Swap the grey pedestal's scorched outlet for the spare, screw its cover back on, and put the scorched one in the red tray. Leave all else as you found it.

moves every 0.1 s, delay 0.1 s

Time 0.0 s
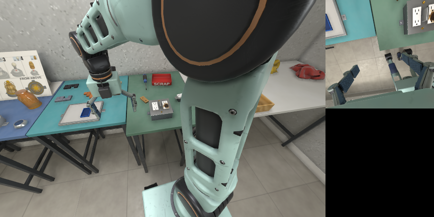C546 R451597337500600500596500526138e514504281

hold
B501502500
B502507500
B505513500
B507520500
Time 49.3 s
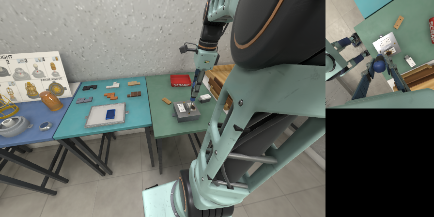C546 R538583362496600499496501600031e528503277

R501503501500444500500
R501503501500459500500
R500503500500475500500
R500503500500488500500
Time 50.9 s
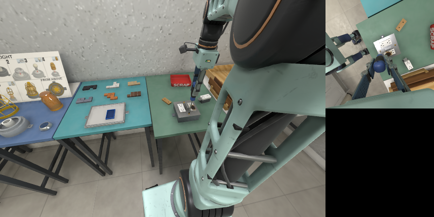C546 R537583362496600500508501600031e528503277

R500500501500559500500
R500500500500559500500
R499500500500560500500
R499500500500559500500
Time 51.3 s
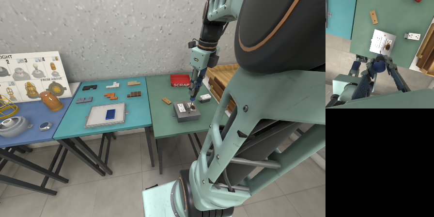C546 R537583362497600503582501558031e528502274

R500500501500560500500
R501500501500559501500
R500500501500560501500
R500500500500559500500
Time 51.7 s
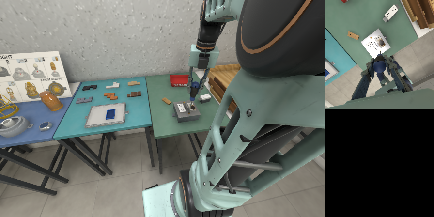C546 R537583363500600504596501473031e528502274

R500500500500559500500
R501500500501559500500
R501500500501559500500
R500500500500559500500
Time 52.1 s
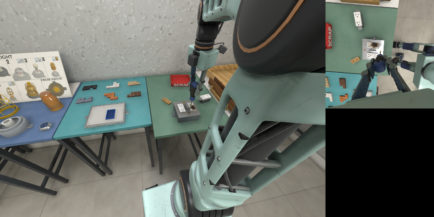C546 R538583363503600502540501408031e528502275

R500500500500560500500
R500500500500557500500
R501500500501545500500
R500500500501529500500
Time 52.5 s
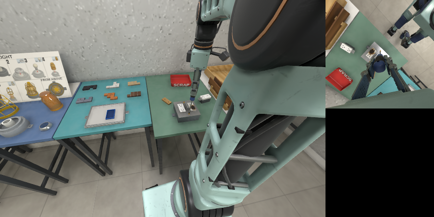C546 R538583363504600499456501410031e527503277

R500502500500515500500
R500504501500504500500
R500504501501491500500
R500503500501479500500
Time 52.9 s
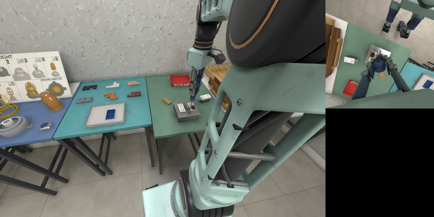C546 R538583363503600498433501426031e527503278

R500503501501462500500
R500503501500447500500
R499503501500440500500
R499503501501440500500
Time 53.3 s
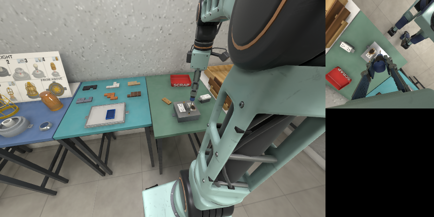C546 R538583363504600500478501402031e527503277

R499503500501440500500
R500503501501440500500
R500503501500440500500
R500503501500439500500
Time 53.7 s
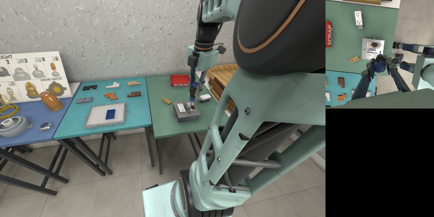C546 R537583363503600503562501421031e528502274

R499503500501439500500
R500503500501439500500
R500503500500440500500
R500503500500440500500
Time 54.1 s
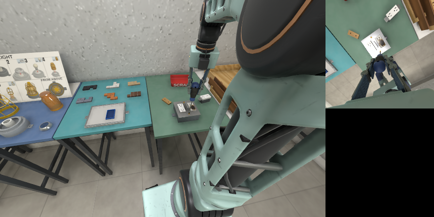C546 R537583363499600504600501499031e528502274

R500503500500440500500
R500503500500439500500
R500503500500439500500
R501503500500440500500
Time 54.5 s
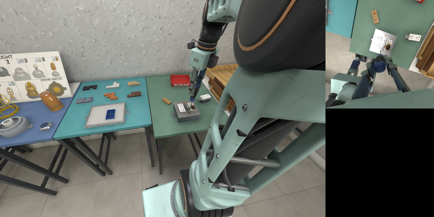C546 R537583363497600501564501577031e528502275

R501503500500440500500
R501503500500440500500
R500503500500439500500
R501503500500442500500
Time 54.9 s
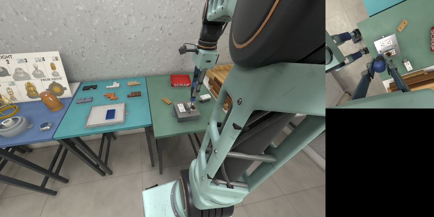C546 R538583362497600498482501598031e528503278

R500503500500454500500
R500503500500469500500
R500503500500484500500
hold
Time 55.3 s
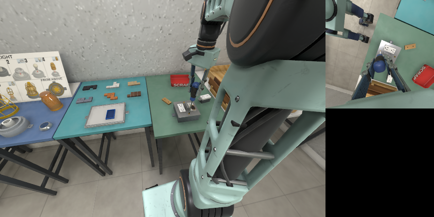C546 R538583362499600497425501566031e528503279

hold
R500500500500499500500
R500498500500500500500
R500498500500509500500
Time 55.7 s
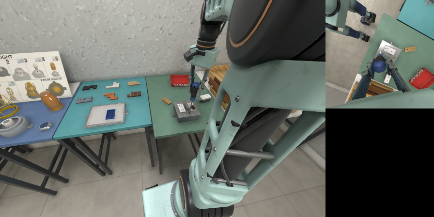C546 R538583362499600496422501563031e528503278

R500498500500521500500
R500499500500537500500
R500500500500551500500
R499500500500558500500
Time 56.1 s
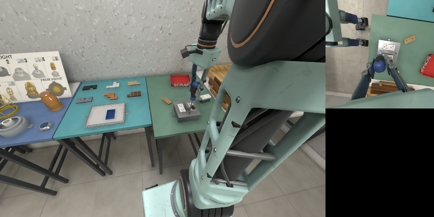C546 R538583362497600497454501589031e528503278

R499499500500559500500
R500499500500559500500
R500500500500559500500
R500501500500559500500
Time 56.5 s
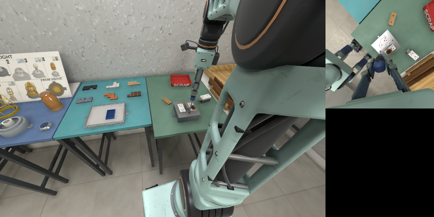C546 R537582362496600500539501592031e528503276

R500500500500559500500
R500499500500560500500
R499500501500560500500
R499500501500559500500
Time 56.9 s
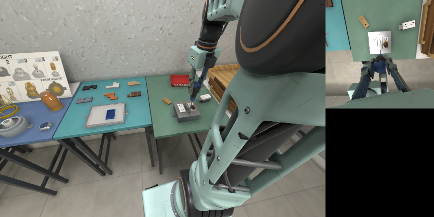C546 R537582362498600503596501528031e528502274

R500500500500560500500
R500500500501559500500
R500500500501560500500
R500500500500559500500
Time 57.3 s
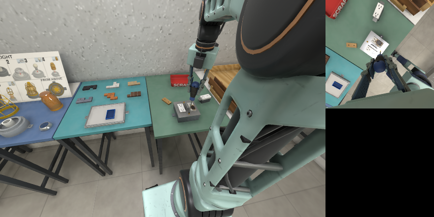C546 R537583363502600504582501443031e528502273

R501500501500559501500
R501500501500560501500
R501500500500559500500
R500500500501559500500
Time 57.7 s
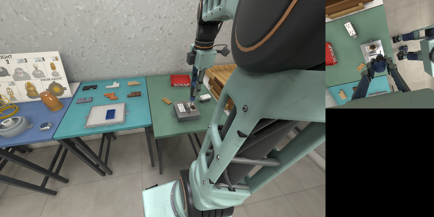C546 R538583363503600501508501400031e527502275

R500500500501557500500
R500500500501545500500
R500500500500530500500
R500502500500515500500
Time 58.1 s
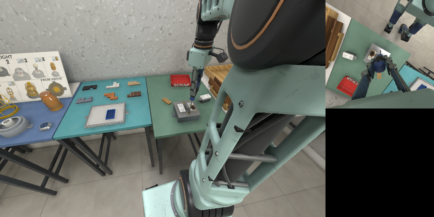C546 R538583363503600499439501421031e527503277

R500504500501503500500
R500504500501491500500
R500503501501479500500
R500503501500462500500
